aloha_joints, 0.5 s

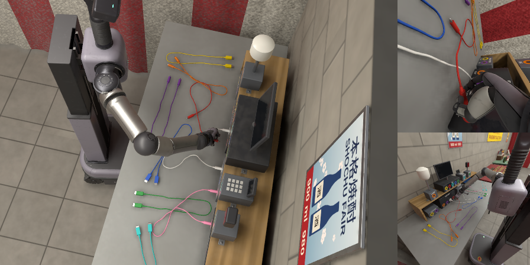R joints 94 60 48 92 -37 -13 -103, 528 -220 33, 44 -11 -89, 22 97 -1, 2, tips 16 28 90, 15 47 91, 5 38 53, -8 36 47. Torso joints 795. Base. Camera 324 -1004 1816, 6 42 -91, 100 0 7
[1.633, 1.049, 0.843, 1.607, -0.647, -0.226, -1.795, 0.02, 0.016, 0.028, 0.090, 0.015, 0.047, 0.091, 0.005, 0.038, 0.053, -0.008, 0.036, 0.047, 0.795, 0.000, 0.000, 0.000]

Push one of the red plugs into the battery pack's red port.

[1.480, 0.977, 1.051, 1.370, -0.553, -0.430, -1.960, 0.00, 0.017, 0.041, 0.084, 0.018, 0.036, 0.084, 0.005, 0.038, 0.053, -0.008, 0.036, 0.047, 0.795, 0.000, 0.000, 0.000]
